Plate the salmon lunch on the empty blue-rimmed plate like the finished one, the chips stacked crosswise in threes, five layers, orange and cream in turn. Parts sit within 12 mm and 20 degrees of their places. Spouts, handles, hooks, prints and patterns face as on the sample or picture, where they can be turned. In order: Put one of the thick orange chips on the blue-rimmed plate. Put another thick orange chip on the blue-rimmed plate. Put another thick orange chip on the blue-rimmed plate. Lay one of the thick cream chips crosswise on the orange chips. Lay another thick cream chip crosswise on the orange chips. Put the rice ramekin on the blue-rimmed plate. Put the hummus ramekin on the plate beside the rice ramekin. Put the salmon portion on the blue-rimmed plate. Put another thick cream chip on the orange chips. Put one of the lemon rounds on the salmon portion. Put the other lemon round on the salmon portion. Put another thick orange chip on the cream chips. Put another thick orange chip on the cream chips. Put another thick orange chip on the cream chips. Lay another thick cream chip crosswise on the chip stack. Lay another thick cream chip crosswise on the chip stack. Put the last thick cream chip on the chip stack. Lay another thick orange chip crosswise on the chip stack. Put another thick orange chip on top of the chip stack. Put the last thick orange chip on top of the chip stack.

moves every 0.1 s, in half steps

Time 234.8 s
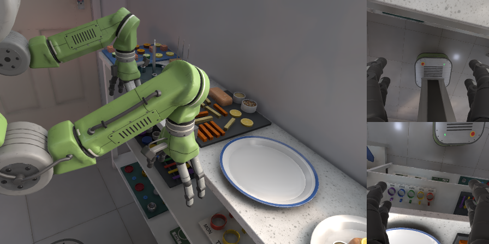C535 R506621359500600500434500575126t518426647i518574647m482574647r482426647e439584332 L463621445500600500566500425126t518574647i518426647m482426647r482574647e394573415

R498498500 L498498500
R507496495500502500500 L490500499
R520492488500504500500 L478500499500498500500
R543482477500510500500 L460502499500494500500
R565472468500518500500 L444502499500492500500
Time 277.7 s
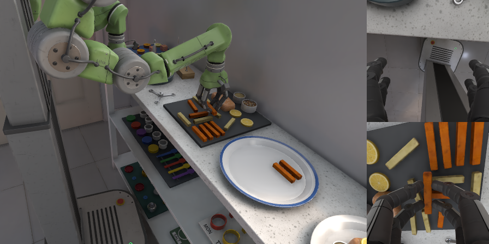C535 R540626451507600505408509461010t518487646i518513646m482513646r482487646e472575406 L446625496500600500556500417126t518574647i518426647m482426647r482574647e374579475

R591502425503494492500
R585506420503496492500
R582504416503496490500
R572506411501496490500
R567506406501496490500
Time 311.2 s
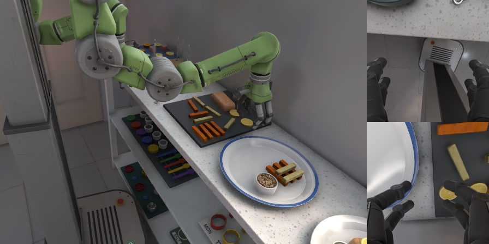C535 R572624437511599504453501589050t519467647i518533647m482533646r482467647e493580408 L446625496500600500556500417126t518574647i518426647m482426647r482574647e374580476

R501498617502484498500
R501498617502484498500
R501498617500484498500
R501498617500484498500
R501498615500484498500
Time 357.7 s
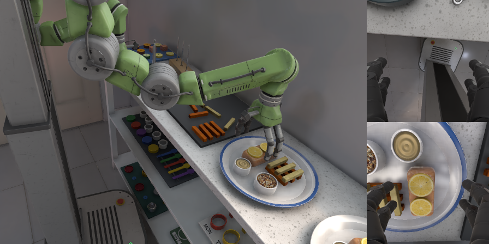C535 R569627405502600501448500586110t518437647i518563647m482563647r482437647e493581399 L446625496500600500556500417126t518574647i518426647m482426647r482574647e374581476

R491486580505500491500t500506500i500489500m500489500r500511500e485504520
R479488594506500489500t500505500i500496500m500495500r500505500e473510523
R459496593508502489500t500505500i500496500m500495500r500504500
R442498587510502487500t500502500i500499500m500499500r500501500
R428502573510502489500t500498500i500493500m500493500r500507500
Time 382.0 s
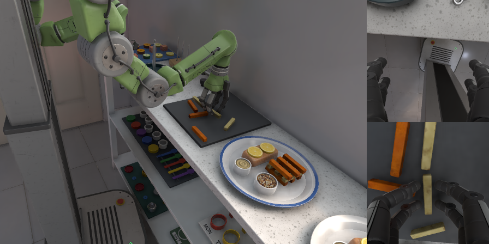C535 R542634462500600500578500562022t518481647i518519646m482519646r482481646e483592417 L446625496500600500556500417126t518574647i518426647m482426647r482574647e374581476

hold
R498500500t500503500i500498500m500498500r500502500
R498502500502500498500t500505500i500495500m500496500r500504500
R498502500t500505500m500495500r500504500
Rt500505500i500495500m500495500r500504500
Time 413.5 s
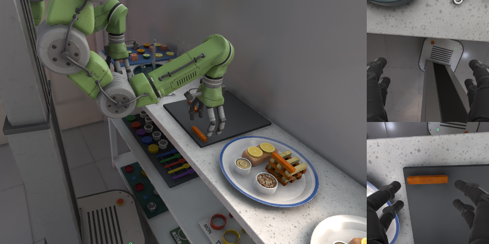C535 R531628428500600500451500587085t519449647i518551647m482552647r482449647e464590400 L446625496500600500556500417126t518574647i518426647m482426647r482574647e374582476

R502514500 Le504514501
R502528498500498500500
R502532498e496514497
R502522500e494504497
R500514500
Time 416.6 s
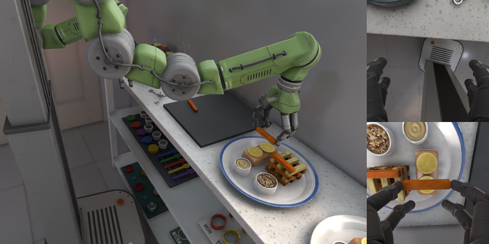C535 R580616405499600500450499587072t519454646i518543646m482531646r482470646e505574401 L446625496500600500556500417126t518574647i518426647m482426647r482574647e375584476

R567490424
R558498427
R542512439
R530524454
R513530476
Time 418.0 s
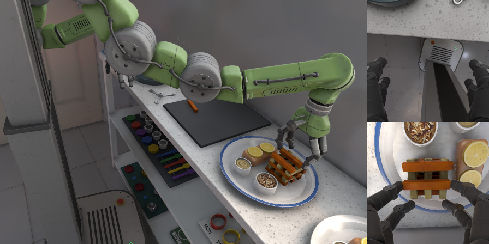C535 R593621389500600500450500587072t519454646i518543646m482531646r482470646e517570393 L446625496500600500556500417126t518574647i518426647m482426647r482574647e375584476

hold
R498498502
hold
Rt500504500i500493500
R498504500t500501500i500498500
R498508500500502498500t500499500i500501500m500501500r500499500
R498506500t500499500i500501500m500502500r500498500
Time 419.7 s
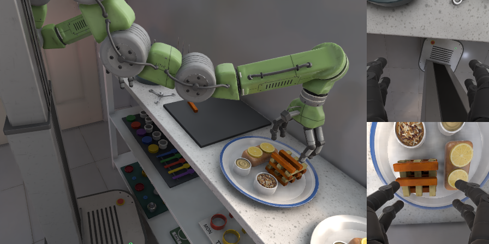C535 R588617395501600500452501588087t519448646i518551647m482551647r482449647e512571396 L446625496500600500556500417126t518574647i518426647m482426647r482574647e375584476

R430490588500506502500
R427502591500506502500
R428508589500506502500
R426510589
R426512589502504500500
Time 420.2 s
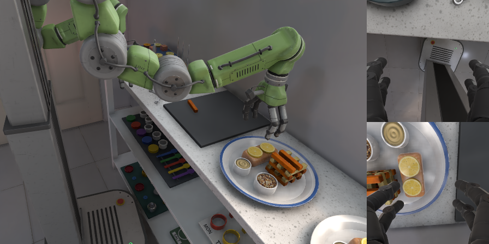C535 R571616417501600499456501590087t519448646i518551647m482551647r482449647e498577404 L446625496500600500556500417126t518574647i518426647m482426647r482574647e375584476

R428514587502506500500
R428516587502506502500
R428516587500506502500
R428518589
R428520587502504502500
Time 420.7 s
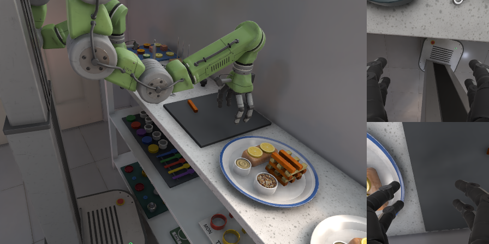C535 R552621440501600499460501592087t519448646i518551647m482551647r482449647e486583410 L446625496500600500556500417126t518574647i518426647m482426647r482574647e375584476

R428520585502506502500
R430520586502506500500
R430518586502504500500
R432518584502504500500
R437518576502504500500
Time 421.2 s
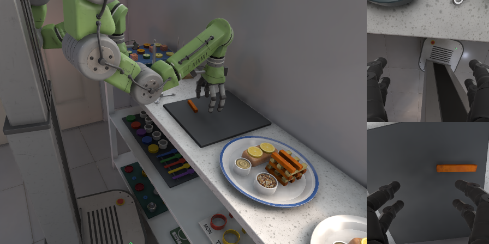C535 R535626462501600500464501593087t519448646i518551647m482551647r482449647e479588415 L446625496500600500556500417126t518574647i518426647m482426647r482574647e375584476

R450516560
R466510540502502502500
R483504518
hold
R498500498500500500500
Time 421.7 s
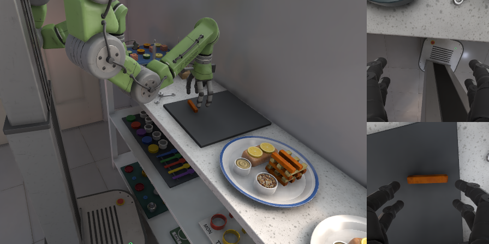C535 R527628472500600500466500594087t519448646i518551647m482551647r482449647e477590418 L446625496500600500556500417126t518574647i518426647m482426647r482574647e375584476

hold
hold
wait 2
R500498498
R503500496
hold
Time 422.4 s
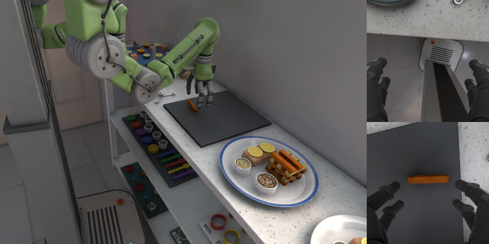C535 R527629471500600500466500594087t519448646i518551647m482551647r482449647e477590418 L446625496500600500556500417126t518574647i518426647m482426647r482574647e375584476

hold
R498498500
hold
R498506500
R498522500
R498530500502498500500
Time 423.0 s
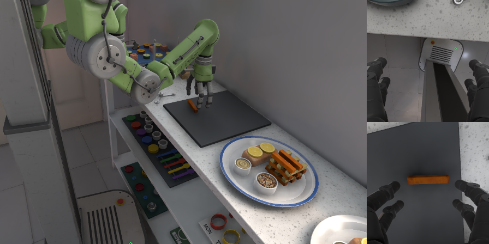C535 R527630471500600500466501594087t519448646i518551647m482551647r482449647e477591418 L446625496500600500556500417126t518574647i518426647m482426647r482574647e375584476

R498526498
R498516498
R498508498
hold
hold
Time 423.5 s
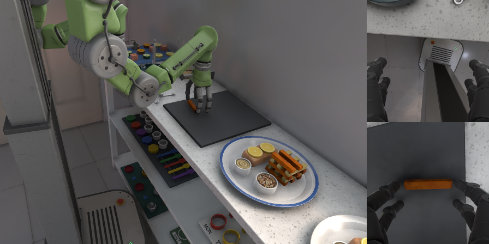C535 R527634471500600500465500594087t519448646i518551647m482551647r482449647e476593417 L446625496500600500556500417126t518574647i518426647m482426647r482574647e375584476

hold
R500502500t500506500i500495500m500495500r500505500
R500504500498502500500t500512500i500489500m500489500r500511500
Rt500512500i500488500m500488500r500512500
R500500498500500500500t500503500i500499500m500495500r500505500
Rt500495500
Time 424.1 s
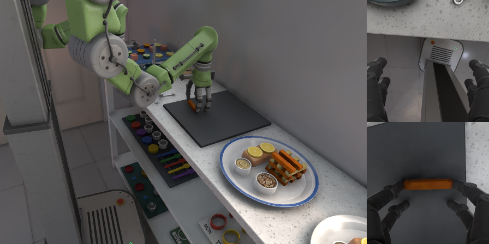C535 R527635471500600500466500594075t519455647i518547647m482541647r482459647e476593417 L446625496500600500556500417126t518574647i518426647m482426647r482574647e375584476

Rt500499500i500493500m500496500r500504500
Rt500501500i500491499m500494499r500506499
R500498498t500505500i500490499m500492499r500508499
R500486498t500507500m500493500r500507500
R505474493t500508500i500492500m500495500r500505500
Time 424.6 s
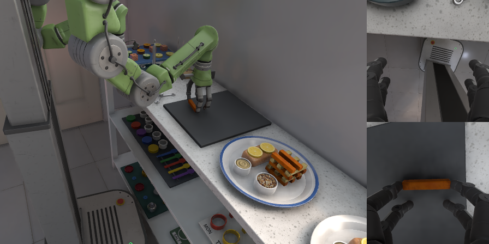C535 R528633471500600500466500594073t519453647i518543646m482533646r482467646e476592417 L446625496500600500556500417126t518574647i518426647m482426647r482574647e375584476

R519466476
R536466456500498500500t500506500
R555466437500496500500
R567470424500494500500e523466481 Le500502500
R573472419500494500500e525462481 Le500504500
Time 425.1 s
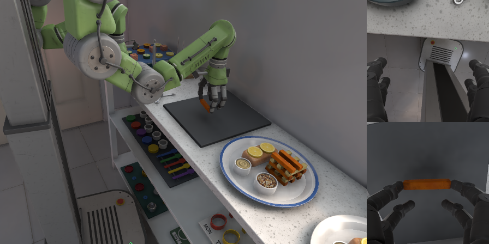C535 R540625457500600500463499593073t519454647i518543647m482531646r482469646e480588415 L446625496500600500556500417126t518574647i518426647m482426647r482574647e375584476

R576476417e531468482 Le500504500
R576478415498496500500
R576478417498494498500
R576480417498494498500
R574482417498496498500
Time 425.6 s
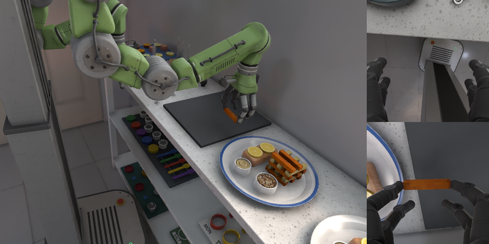C535 R560620436500600500459500591073t519454647i518543647m482531646r482469646e490581410 L446625496500600500556500417126t518574647i518426647m482426647r482574647e375585476

R574484415498496498500
R576486415500496500500
R576488415500494500500
R576488417
R574490417498496498500
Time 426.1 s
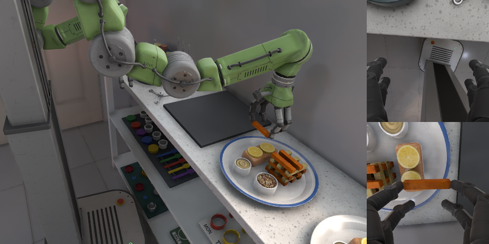C535 R580617414499600500455499589073t519454647i518543647m482531646r482469646e504574404 L446625496500600500556500417126t518574647i518426647m482426647r482574647e375585476

R574490417498496498500
R571494419498494498500
R569498424
R557506435500496498500
R545512449
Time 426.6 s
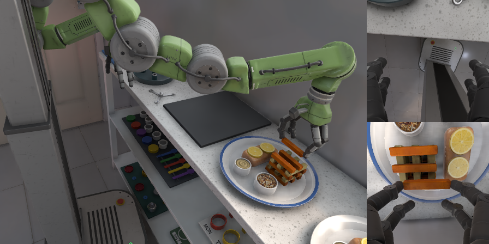C535 R597618395499600500451499587073t519454647i518543647m482531646r482469646e520565397 L446625496500600500556500417126t518574647i518426647m482426647r482574647e375585476

R526518471
R511520489
R500516500
hold
hold
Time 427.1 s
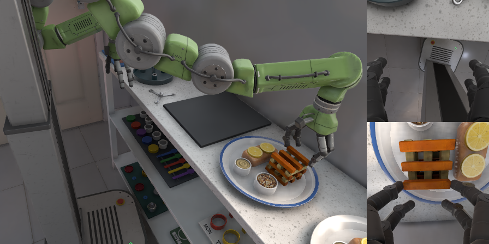C535 R599621392500600500451500587073t519454647i518543647m482531646r482469646e523564395 L446625496500600500556500417126t518574647i518426647m482426647r482574647e375585476

hold
R498498502500498498500
hold
R496502501t500503500i500495500e502512502
R496506501t500499500i500500501
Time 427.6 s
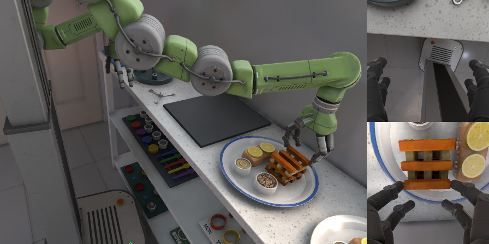C535 R599622393500600500451500587073t519454647i518544647m482531646r482469646e522565395 L446625496500600500556500417126t518574647i518426647m482426647r482574647e375585476

R496508501i500501500m500501500r500499500
Rt500498500i500501500m500502500r500498500
R496500501500498500500t500498500i500502499m500503500r500497500
Rt500497500i500503500m500504500r500496500
Rt500492500i500508500m500513500r500487500
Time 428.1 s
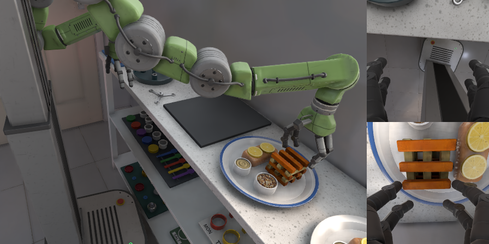C535 R599623393500600500450500587080t519451647i518547647m482534646r482466646e522566395 L446625496500600500556500417126t518574647i518426647m482426647r482574647e375585476

Rt500494500i500506500m500517501r500482501
R496490501t500497500i500503500
R494476503t500502500m500508500r500492500
R478464517t500503500
R451460538
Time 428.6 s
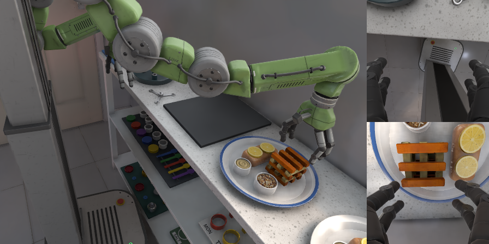C535 R598619394501600500450500587088t519447647i518551647m482550647r482449647e521567395 L446625496500600500556500417126t518574647i518426647m482426647r482574647e375585476

R426464557m500501500
R414466567
R410470573
R410474573e428496527 Le502502500
R417478566e431480521 Le502504500
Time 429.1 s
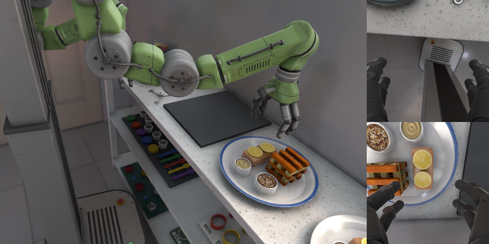C535 R575610412502600500450501587087t519449647i518551647m482551647r482449647e504572402 L446625496500600500556500417126t518574647i518426647m482426647r482574647e375586476

R426480557e439476516 Le502506500
R442484545e452482512
R457490533e467484508
R475494519500500502500e481484504 Le498496500
hold
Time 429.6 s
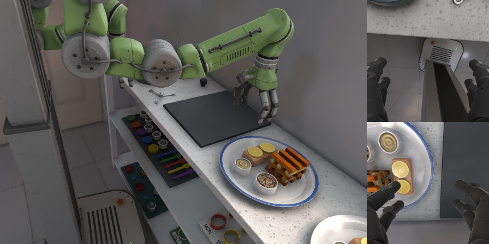C535 R564607421501600500450501587087t519449647i518551647m482551647r482449647e492568405 L446625496500600500556500417126t518574647i518426647m482426647r482574647e375586476

hold
hold
hold
hold
hold
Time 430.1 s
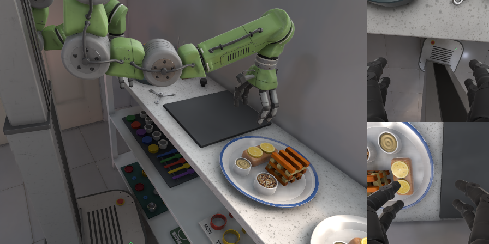C535 R564607421500600500450500587087t519449647i518551647m482551647r482449647e492567405 L446625496500600500556500417126t518574647i518426647m482426647r482574647e375586476

hold
hold
hold
hold
hold
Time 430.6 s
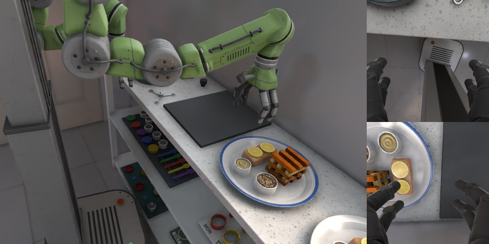C535 R564607421500600500450500587087t519449647i518551647m482551647r482449647e492567405 L446625496500600500556500417126t518574647i518426647m482426647r482574647e375586476

done
